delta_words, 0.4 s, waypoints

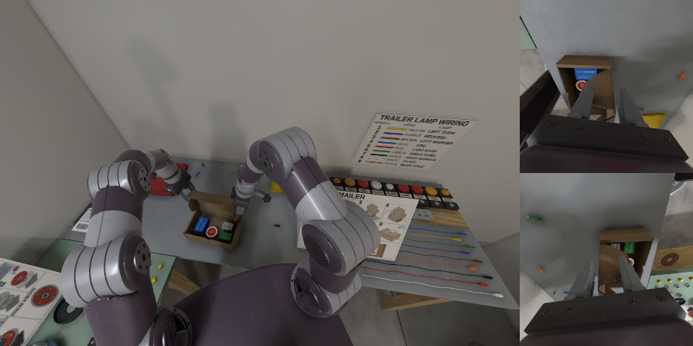R -82 679 400, -21 98 5, -10 3 -99, 44. L -307 677 455, 21 98 -1, 36 -7 93, 44. Base. Camera 863, 0 76 65, 100 0 0

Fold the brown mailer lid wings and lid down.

R left 10 down 5 near 20 tipaway 1 ccw 7 open 1 L down 5 near 20 cw 7 B500500500
